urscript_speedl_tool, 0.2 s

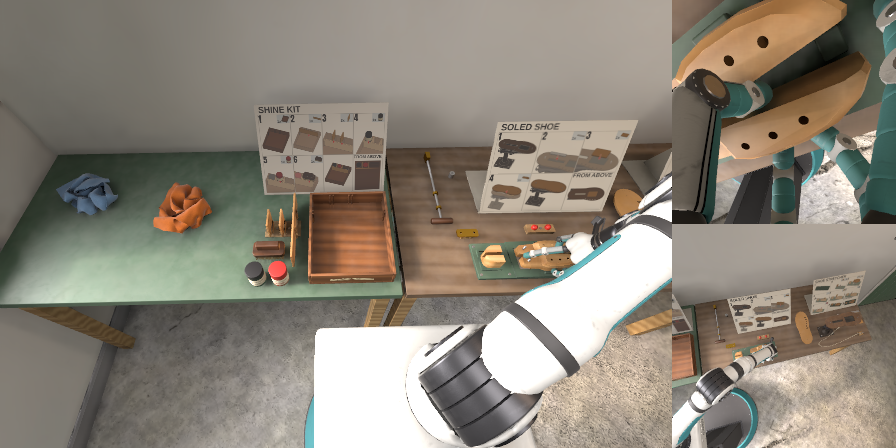R 654 870 419, -10 99 14, 9 15 -98, 38, tips 0 -28 147, 89 -29 145, 16 22 146, -16 21 147, -89 -29 145. Base. Camera 917, 0 84 54, 100 0 0

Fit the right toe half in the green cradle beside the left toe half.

speedl(in_tool([-0.002, 0.004, 0.005, -0.01, 0.00, 0.08]), a=5)
rq_move(218)
set_thumb([0.000, 0.000, 0.000])
set_index([0.000, 0.000, 0.000])
set_middle([0.000, 0.000, 0.000])
set_ring([0.000, 0.000, 0.000])
set_little([0.000, 0.000, 0.000])
set_base([0.000, 0.000, 0.00])
